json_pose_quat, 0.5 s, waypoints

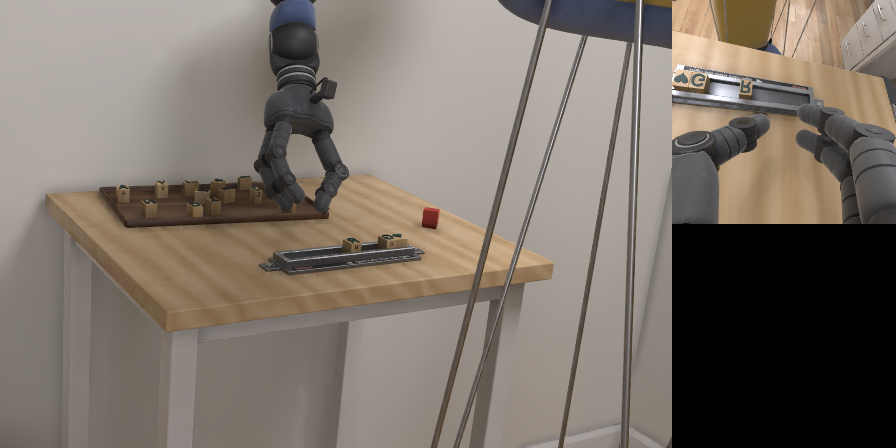R 572 -255 878, -48 48 -73, 47 85 25, 28, tips 0 -27 177, 15 24 178, -15 24 178. Base. Camera -189 944 1273, 49 -82 -29, -84 -53 9
{"arm": {"position": [0.572, -0.255, 0.878], "rotation": [0.307, -0.193, -0.910, -0.200], "gripper": 0.028, "thumb": [0.000, -0.027, 0.177], "index": [0.015, 0.024, 0.178], "middle": [-0.015, 0.024, 0.178]}, "base": [0.000, 0.000, 0.000]}

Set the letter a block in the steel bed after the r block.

{"arm": {"position": [0.682, -0.239, 0.876], "rotation": [0.178, -0.464, -0.836, -0.231], "gripper": 0.027, "thumb": [0.000, -0.026, 0.177]}}
